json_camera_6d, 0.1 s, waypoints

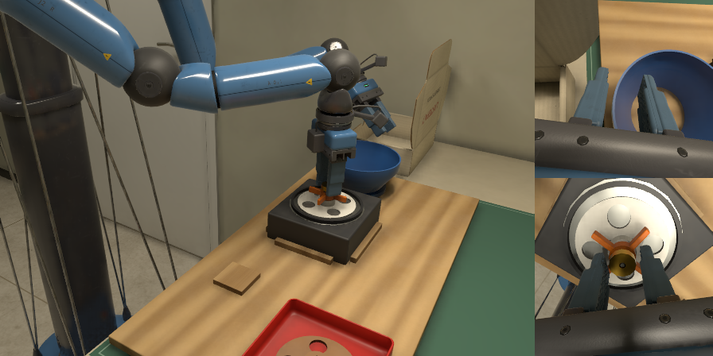R 120 12 930, -2 89 46, 33 44 -84, 36. L 282 -121 1147, 52 84 -14, -69 32 -65, 35. Base. Camera 557, 2 -89 -46
{"right": {"position": [0.120, 0.012, 0.930], "rotation": [0.942, -0.136, 0.307, 0.335, 0.436, -0.835], "gripper": 0.036}, "left": {"position": [0.282, -0.121, 1.147], "rotation": [0.502, -0.442, -0.744, -0.688, 0.318, -0.653], "gripper": 0.035}, "base": [0.000, 0.000, 0.000]}

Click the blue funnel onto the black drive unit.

{"right": {"position": [0.120, 0.012, 0.932], "rotation": [0.656, -0.332, 0.677, 0.754, 0.315, -0.576], "gripper": 0.036}, "left": {"position": [0.282, -0.121, 1.148], "rotation": [0.499, -0.442, -0.745, -0.693, 0.314, -0.650], "gripper": 0.035}, "base": [-0.001, 0.000, 0.000]}
